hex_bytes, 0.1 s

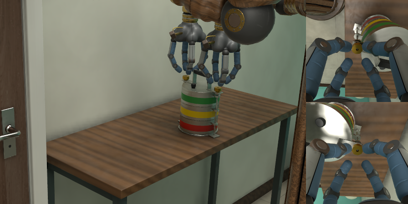R 150 490 1900, 0 100 0, -13 0 99, 37, tips 0 -29 179, 28 0 179, 0 28 179, -28 0 179. L 254 490 1758, 0 100 0, -99 0 -14, 36, tips 0 28 179, 28 0 179, 0 -28 179, -28 0 179. Camera 711, 1 32 95, 100 -4 0

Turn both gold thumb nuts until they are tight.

8037F982D800800800CF080080080080080080080080080080080080080280282B800800800D01800800800800800800800800800800800800
